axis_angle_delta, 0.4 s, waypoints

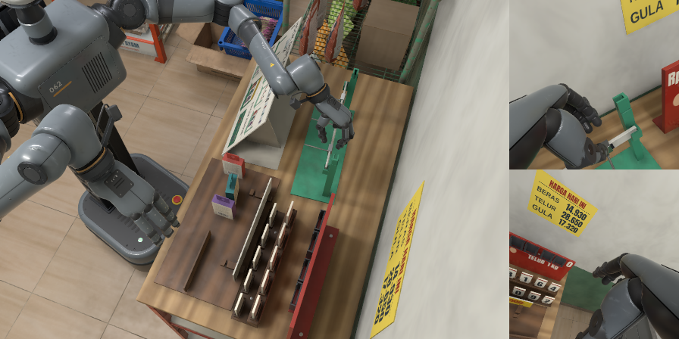R 587 -186 523, 0 0 -100, 100 0 0, 96, tips 17 -13 122, 29 106 123, 6 107 125, -18 107 121. L 712 334 221, 14 -24 -96, -95 -29 -6, 26, tips 17 -26 123, 25 -68 125, 6 -68 125, -13 -40 67. Camera 971 -327 1323, -30 37 -88, 79 61 -2

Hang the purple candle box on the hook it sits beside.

right position: 0.0 0.0 0.0
left position: -1.7 -2.8 4.8; rotation: 0.17 0.03 -0.99 25.6; gripper: 7.5; thumb: 0.0 2.7 0.0; index: 0.3 -2.6 0.0; middle: 0.0 -2.6 0.0; ring: 0.0 0.0 0.0
